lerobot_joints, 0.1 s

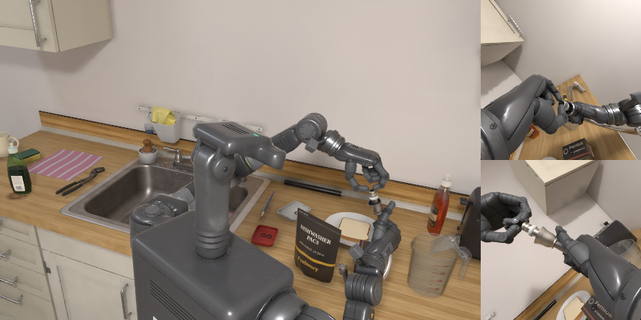R joints 16 7 -18 119 -10 -21 91, 525 -63 231, 62 78 11, 67 -59 44, 0, tips 64 96 78, 23 43 57, 5 42 52, -12 41 47, -28 39 50. L joints 87 20 -51 91 91 -65 4, 476 -72 326, 4 -44 -90, -38 82 -43, 1, tips 17 -35 106, 18 -58 108, 7 -43 74, -10 -40 66, -22 -39 60. Torso joints 315. Base. Camera -418 -475 865, 64 62 -45, 70 -71 2
{"right_j1.pos": 15.6, "right_j2.pos": 6.8, "right_j3.pos": -18.1, "right_j4.pos": 119.1, "right_j5.pos": -9.8, "right_j6.pos": -20.6, "right_j7.pos": 91.3, "right_grip.pos": 0, "right_thumb_x.pos": 64.0, "right_thumb_y.pos": 96.4, "right_thumb_z.pos": 78.4, "right_index_x.pos": 22.8, "right_index_y.pos": 42.8, "right_index_z.pos": 57.2, "right_middle_x.pos": 5.5, "right_middle_y.pos": 42.5, "right_middle_z.pos": 51.9, "right_ring_x.pos": -12.1, "right_ring_y.pos": 41.5, "right_ring_z.pos": 46.5, "right_little_x.pos": -28.3, "right_little_y.pos": 38.8, "right_little_z.pos": 50.0, "left_j1.pos": 86.9, "left_j2.pos": 20.1, "left_j3.pos": -50.8, "left_j4.pos": 90.9, "left_j5.pos": 90.5, "left_j6.pos": -65.0, "left_j7.pos": 3.8, "left_grip.pos": 1, "left_thumb_x.pos": 17.4, "left_thumb_y.pos": -34.7, "left_thumb_z.pos": 105.8, "left_index_x.pos": 18.3, "left_index_y.pos": -58.3, "left_index_z.pos": 107.6, "left_middle_x.pos": 6.7, "left_middle_y.pos": -43.4, "left_middle_z.pos": 73.8, "left_ring_x.pos": -10.0, "left_ring_y.pos": -40.1, "left_ring_z.pos": 66.0, "left_little_x.pos": -21.6, "left_little_y.pos": -39.2, "left_little_z.pos": 59.5, "t1.pos": 314.6, "forward.pos": 0.0, "left.pos": 0.0, "turn_left.pos": 0.0}

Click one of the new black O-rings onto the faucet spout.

{"right_j1.pos": 15.8, "right_j2.pos": 7.0, "right_j3.pos": -18.3, "right_j4.pos": 119.3, "right_j5.pos": -9.7, "right_j6.pos": -21.2, "right_j7.pos": 91.3, "right_grip.pos": 0, "right_thumb_x.pos": 64.5, "right_thumb_y.pos": 95.4, "right_thumb_z.pos": 79.5, "right_index_x.pos": 22.9, "right_index_y.pos": 44.9, "right_index_z.pos": 55.8, "right_middle_x.pos": 5.2, "right_middle_y.pos": 45.5, "right_middle_z.pos": 52.2, "right_ring_x.pos": -12.1, "right_ring_y.pos": 43.4, "right_ring_z.pos": 45.7, "right_little_x.pos": -28.7, "right_little_y.pos": 40.2, "right_little_z.pos": 49.3, "left_j1.pos": 87.4, "left_j2.pos": 20.3, "left_j3.pos": -50.4, "left_j4.pos": 90.9, "left_j5.pos": 91.0, "left_j6.pos": -65.6, "left_j7.pos": 4.0, "left_grip.pos": 8, "left_thumb_x.pos": 17.4, "left_thumb_y.pos": -30.7, "left_thumb_z.pos": 106.8, "left_index_x.pos": 17.3, "left_index_y.pos": -63.3, "left_index_z.pos": 107.6, "left_middle_x.pos": 6.6, "left_middle_y.pos": -43.5, "left_middle_z.pos": 74.1, "left_ring_x.pos": -10.0, "left_ring_y.pos": -40.1, "left_ring_z.pos": 66.2, "left_little_x.pos": -21.4, "left_little_y.pos": -39.2, "left_little_z.pos": 59.7, "t1.pos": 314.6, "forward.pos": 0.1, "left.pos": 0.0, "turn_left.pos": 0.0}
